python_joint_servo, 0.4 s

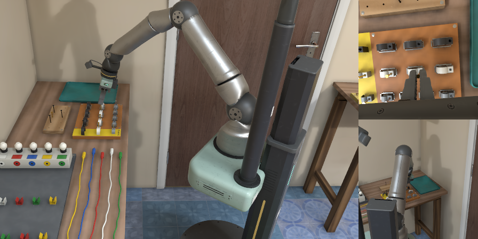R joints 5 41 9 92 9 38 -42, 647 56 83, 17 20 -96, 60 -80 -6, 5. Torso joints 458. Base. Camera -283 1067 866, 40 -75 -53, -85 -52 8
arm.servo_j([0.085, 0.714, 0.149, 1.597, 0.165, 0.662, -0.739])
arm.gripper.move(0.005)
torso.move(0.458)
base.move(0.000, 0.000, 0.000)

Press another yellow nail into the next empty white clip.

arm.servo_j([0.089, 0.744, 0.154, 1.602, 0.166, 0.631, -0.749])
arm.gripper.move(0.000)
